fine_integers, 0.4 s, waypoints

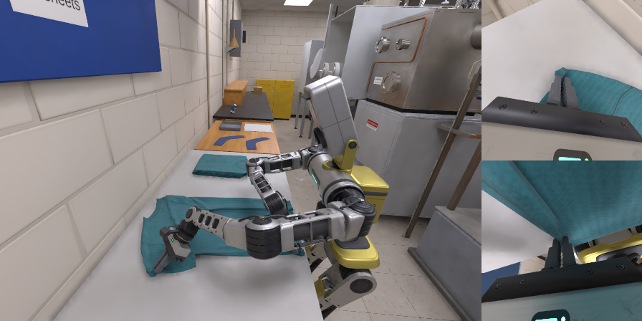R 177 128 867, -46 12 -88, -24 -97 -1, 6. L 651 256 868, 55 41 -73, 59 -81 0, 6. Base. Camera 365 760 1501, 4 -91 -41, -100 -6 4
17721,12821,86745,-29663,3512,7423,581,65079,25633,86801,-25869,-8479,-10295,582,0,0,0

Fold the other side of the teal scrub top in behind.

17695,12415,87779,-29730,3429,7437,146,65285,25172,89213,-25977,-8608,-10109,0,-62,0,0
